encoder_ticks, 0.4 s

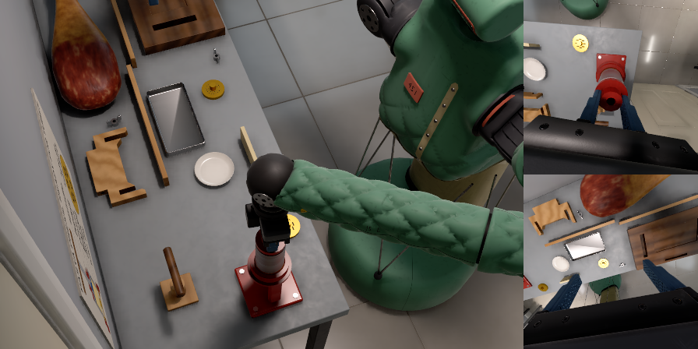R joints -5 122 25 107 -54 96 -133, 595 -496 345, 0 0 -100, -34 -94 0, 110. L joints 138 36 -121 105 126 -82 32, 703 131 257, 0 0 -100, 41 91 1, 34. Torso joints 499. Camera 1048 578 1439, -30 -41 -86, -82 57 1
1987,3433,2332,3261,1429,3140,536,110,3616,2453,673,3246,3478,1116,2417,34,499

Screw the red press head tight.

1987,3434,2333,3261,1430,3141,536,110,3533,2484,784,3242,3428,1045,1828,25,498
